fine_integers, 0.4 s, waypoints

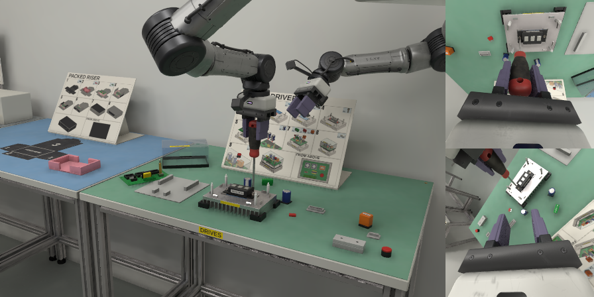R 427 -25 1107, -6 72 -69, 96 -14 -23, 42. L 388 148 1068, 0 -1 -100, 95 31 0, 33. Base. Camera -543 782 1349, 83 -48 -28, -49 -87 1
42730,-2484,110683,-18918,-14903,-5601,4152,38812,14848,106785,18400,25359,-112,3272,0,0,0

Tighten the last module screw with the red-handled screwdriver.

42763,-2488,110708,-18951,-14875,-5606,4152,38909,14919,106796,5160,30893,-83,1980,15,5,3
